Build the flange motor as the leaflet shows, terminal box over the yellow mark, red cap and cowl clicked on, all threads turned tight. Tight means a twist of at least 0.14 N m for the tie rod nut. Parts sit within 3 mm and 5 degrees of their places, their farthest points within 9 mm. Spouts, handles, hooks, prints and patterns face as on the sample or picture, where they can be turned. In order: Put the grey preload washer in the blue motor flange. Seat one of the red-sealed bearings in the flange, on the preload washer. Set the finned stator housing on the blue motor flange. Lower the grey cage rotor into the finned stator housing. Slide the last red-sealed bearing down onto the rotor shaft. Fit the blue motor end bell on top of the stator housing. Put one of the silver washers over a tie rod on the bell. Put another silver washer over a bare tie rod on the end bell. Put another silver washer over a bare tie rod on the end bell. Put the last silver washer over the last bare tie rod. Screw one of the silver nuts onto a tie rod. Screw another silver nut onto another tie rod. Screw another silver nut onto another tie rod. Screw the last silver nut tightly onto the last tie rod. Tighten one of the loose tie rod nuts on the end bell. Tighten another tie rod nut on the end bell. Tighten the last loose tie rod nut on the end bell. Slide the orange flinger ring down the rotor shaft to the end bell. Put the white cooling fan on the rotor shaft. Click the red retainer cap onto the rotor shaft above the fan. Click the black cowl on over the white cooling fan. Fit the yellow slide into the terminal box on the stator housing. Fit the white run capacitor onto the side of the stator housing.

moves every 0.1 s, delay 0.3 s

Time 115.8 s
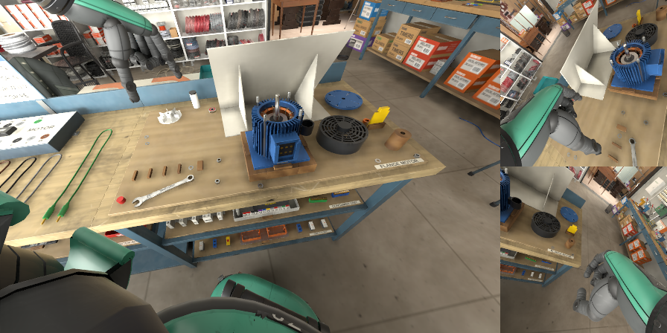C551 R603536276500600500519500598011t518529606i517566608m507543574r490540566l478539560e616532181 L449537336500600500449500414053t515499625i515404626m506456574r490460566l479461559e376530273 E521543

L500523546t501491488i501511486
L500526547500498498500i501508491
L501527546t500497498i500503497
L501529545500498498500t500498499
L501530545500498498500t500496499i500503499m500500499r500500499
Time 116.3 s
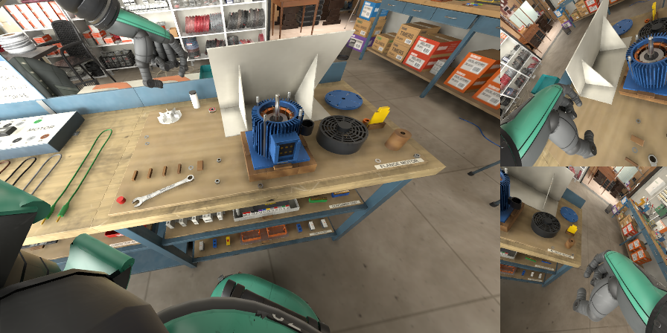C551 R603536276500600500519500598011t518529606i517566608m507543574r490540566l478539560e616532181 L449545354502600498450500413030t516484609i516422610m506456574r490460566l479461559e379531281 E521543

L501531545500498498500t500498500i500501500m500501500r500499500
L501531545500499498500t500496499i500505499m500500499r500500499
L501531545500499498500t500501500i500500501m500500501r500500501e521507524
L501530545500498499500t500501500e524508524
L501529545500498499500e527510523
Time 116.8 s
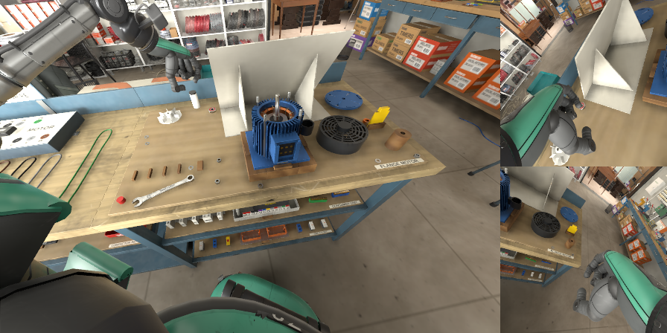C551 R603536276500600500519500598011t518529606i517566608m507543574r490540566l478539560e616532181 L449560378506600496453500412023t516480606i517426607m506456574r490460566l479461559e387536293 E521543

L501531544500498498500i500499500
L501529544501498498500
L501528537501498499500
L501526528501499499500
L501521517501499499500r500500499
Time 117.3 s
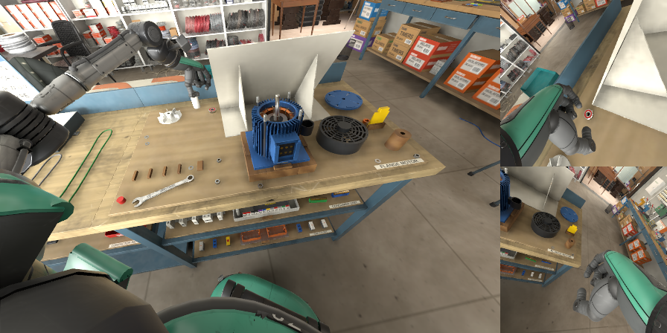C551 R603536276500600500519500598011t518529606i517566608m507543574r490540566l478539560e616533181 L450577401509599494455499411023t516480606i517427608m506456575r490460567l479461559e401541306 E521543

L500515507
L499508501
L500503500
hold
hold
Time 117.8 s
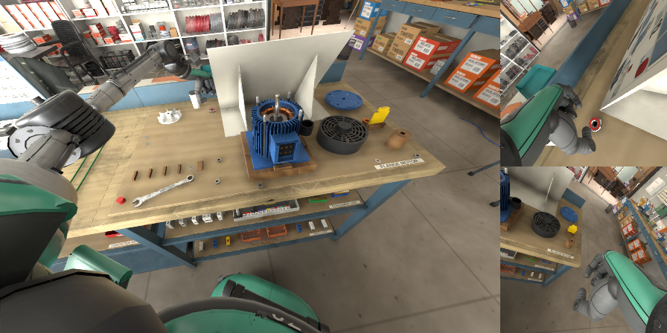C551 R603536276500600500519500598011t518529606i517566608m507543574r490540566l478539560e616532181 L450589413511599494457500410023t516480606i517426608m506456575r490460566l479461559e414545313 E521543

hold
hold
L500503499
L500508499
L500517499
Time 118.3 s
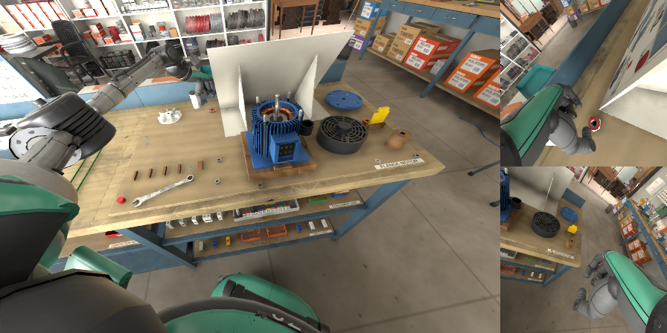C551 R603536276500600500519500598011t518529606i517566608m507543574r490540566l478539560e616533181 L450590413511599495457500410023t516480606i517426608m506456575r490460566l479461559e414545313 E521543

L500523498
L500523498
L500518499
L500513500
L500509500
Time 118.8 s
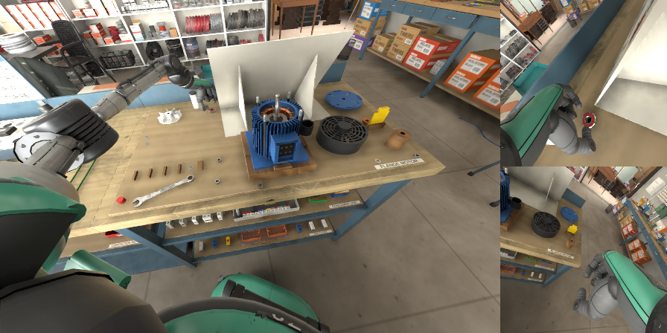C551 R603536276500600500519500598011t518529606i517566608m507543574r490540566l478539560e616532181 L450599413511599495457500410023t516480606i517426608m506456575r490460566l479461559e414549312 E521543

L500504500
hold
hold
L500499500
L500497500t500498500i500503500
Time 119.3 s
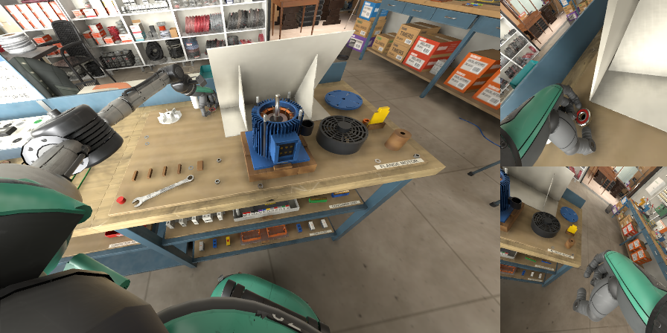C551 R603536276500600500519500598011t518529606i517566608m507543574r490540566l478539560e616533181 L450603413511599495457500410023t516480606i517426608m506456575r490460566l479461559e415551312 E521543

Lt501496500i501505500
Li501505500
Lt501496500i501505500
Li500505500
Lt500499500i499500500
L499500500t500498499i501504498m500500499r500500499
Lt500492497i502509495m500500497r500500497l500500498
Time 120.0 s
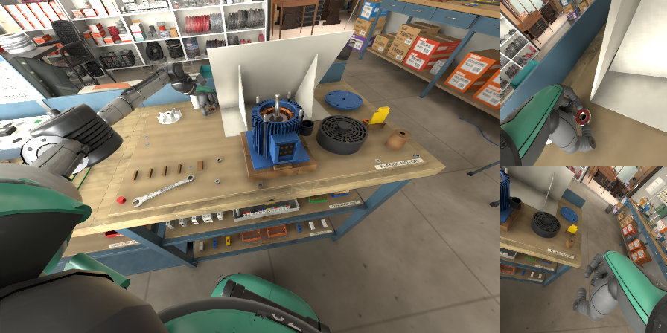C551 R603536276500600500519500598011t518529606i517566608m507543574r490540566l478539560e616533181 L450603413511599495457500410017t517476606i517432608m506456575r490460566l479461559e414550312 E521543

L500500500t501488496i503513494l501500497
Lm500500497r500500497
Lt501486495i502514494m500500497r500500497l501499497
Lm500500497r500500497
Lm500500497r500500497l500500498
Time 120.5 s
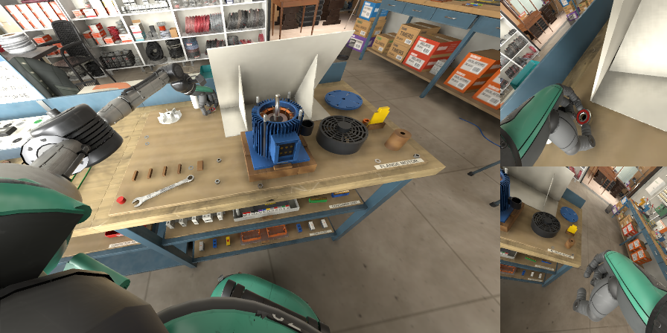C551 R603536276500600500519500598011t518529606i517566608m507543574r490540566l478539560e616533181 L450603413511599495457500410015t517475606i518433607m506456572r490460563l479461557e415550313 E521543

L500499500m500500497r500500497l500500498
L500495500
L499489500t501486494m500500497r499499498l500499498
L497481498e492490499
L493475494500499500500
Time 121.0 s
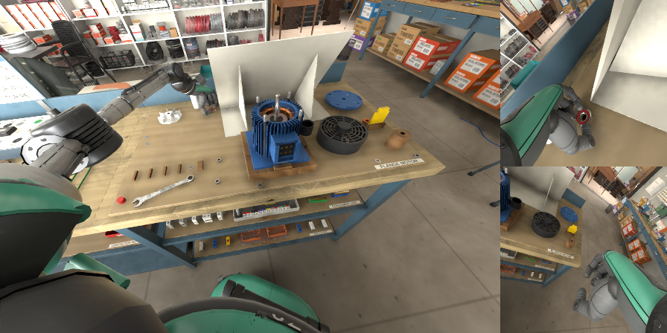C551 R603536276500600500519500598011t518529606i517566608m507543574r490540566l478539560e616533181 L450602413511599495457500410015t517475607i518433608m506456567r491460559l479460554e415550313 E521543

L484473486500498500500m500499498r500499499l500499499
L476473479500497500500
L471472471499497500500
L472470465499496500500r500498499
L483469460500496500500
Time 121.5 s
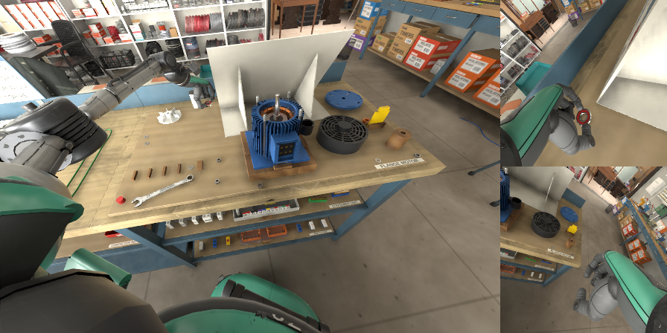C551 R603536276500600500519500598011t518529606i517566608m507543574r490540566l478539560e616532181 L447592410511599495458500409015t517475607i518433608m506456564r490459557l479459552e408546310 E521543

L497469456499495500500
L511472454499495500500
L521474455499496500500
L529477458499496500500
L533477461499496500500
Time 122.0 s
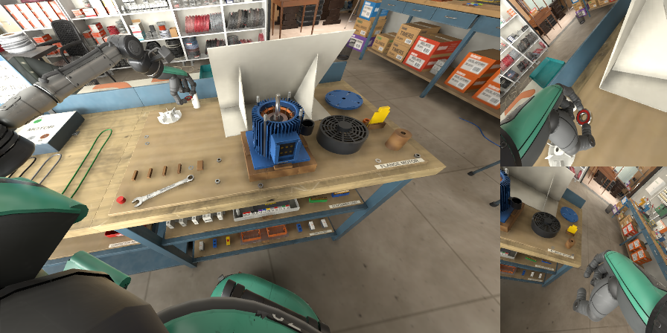C551 R603536276500600500519500598011t518529606i517566608m507543574r490540566l478539560e617532181 L437577392511599496465501406015t517475607i518433608m506455563r490457556l478458551e389539294 E521543

L537477464499496500500
L541477468499496500500
L544478472499496500500
L546478476500496499500e516499522
L548479479500496500500
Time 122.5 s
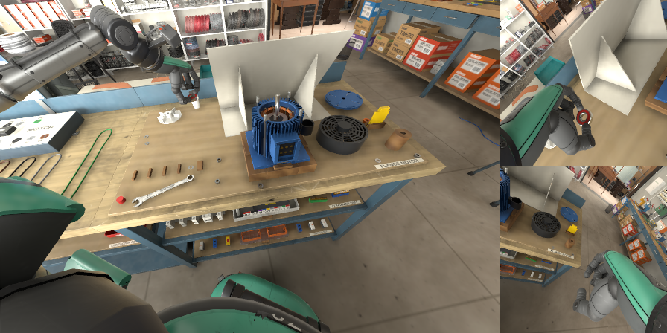C551 R603536276500600500519500598011t518529606i517566608m507543574r490540566l478539560e616532181 L452565370511599497473500404015t517475607i518433608m506455563r490457556l478458551e383535287 E521543

L549479481500496500500
L550479483499496500500
L549480484499496500500
L549480483500496500500
L549480483500497500500e546488527
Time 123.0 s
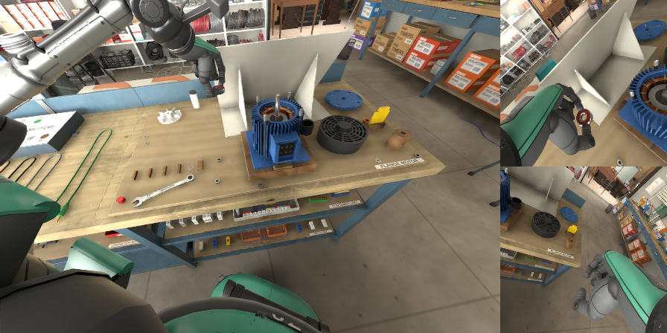C551 R603536276500600500519500598011t518529606i517566608m507543574r490540566l478539560e616532181 L479552357512599498481500402015t517475607i518433608m506455563r490457556l478458551e397535303 E521543

L545481484500497500500e544487522
L539484486500497500500e539487516
L529492490500497500500
L520499493
L510508496
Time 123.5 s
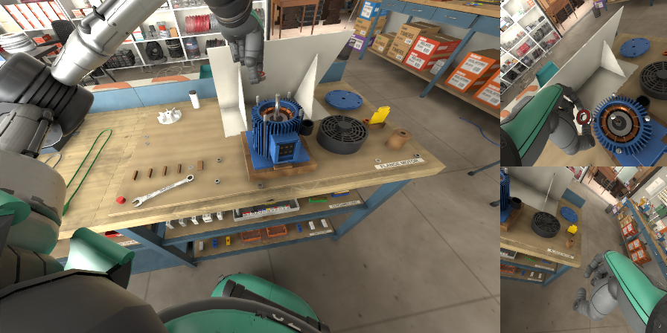C551 R603536276500600500519500598011t518529606i517566608m507543574r490540566l478539560e616532181 L502543349512599498487500401015t517475607i518433608m506455563r490457556l478458551e415531315 E521543

L503510499
L500507500
hold
hold
hold
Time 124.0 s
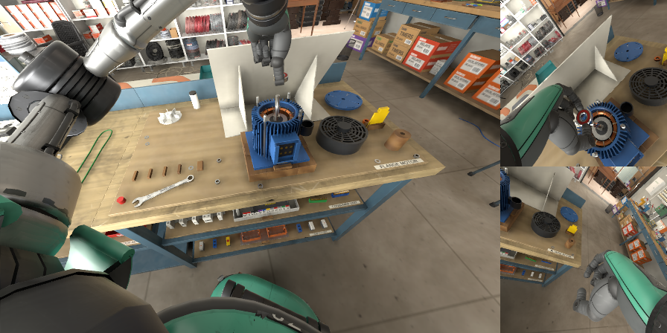C551 R603537276500600500519500598011t518529606i517566608m507543574r490540566l478539560e616533181 L511544346512599499490500400015t517475607i518433608m506455563r490457556l478458551e425530318 E521543

L499504500
L499510501
L499514502
L499515502
L500513501t501486493i501514495
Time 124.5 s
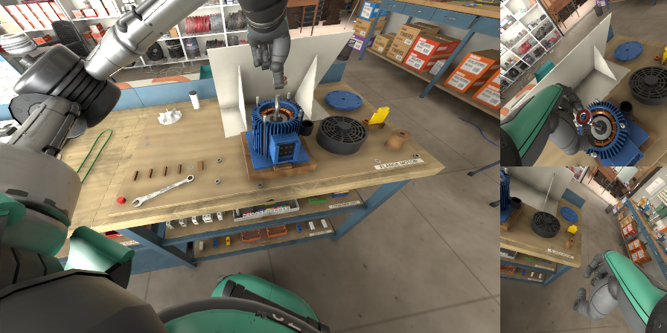C551 R603537276500600500519500598011t518529606i517566608m507543574r490540566l478539560e616533181 L511546346512599499490500401015t517475607i518433608m506455563r490457556l478458551e424531318 E521543

L500510499
L500508499
L499507500
hold
L500507501
